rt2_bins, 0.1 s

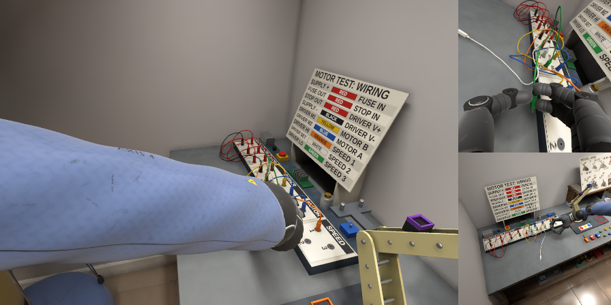R 854 -421 70, 43 67 -61, 90 -26 36, 2, tips 0 -15 158, 15 7 161, -15 12 160. Base. Camera 542 -841 538, 34 81 -47, 92 -39 0

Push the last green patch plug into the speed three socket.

0 132 122 132 147 130 112 255 128 129 128 128 128 128 128 128 128 128 128 128
